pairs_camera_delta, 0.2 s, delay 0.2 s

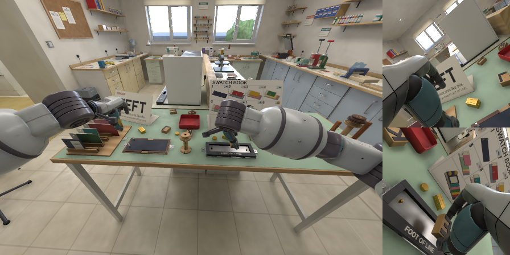R 208 65 612, 45 73 52, 5 -60 80, 27, tips 22 26 153, 22 90 154, 9 55 79. L -322 -40 604, -7 48 87, -6 87 -49, 49, tips 22 -10 153, 22 -105 154, 8 -55 93. Camera 476, 0 -81 -59

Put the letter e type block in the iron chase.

R: position x=+4 y=+9 z=+3 rotation rx=+0.5 ry=-0.4 rz=-0.3 grip=-15 thumb thumb_x=+1 thumb_y=+18 thumb_z=-4 index index_x=+2 index_y=-18 index_z=-4 middle middle_x=+0 middle_y=+0 middle_z=+0 | L: position x=+0 y=+0 z=+0 grip=-1 thumb thumb_x=+0 thumb_y=+0 thumb_z=+0 index index_x=-1 index_y=+0 index_z=+0 middle middle_x=+0 middle_y=+0 middle_z=+0
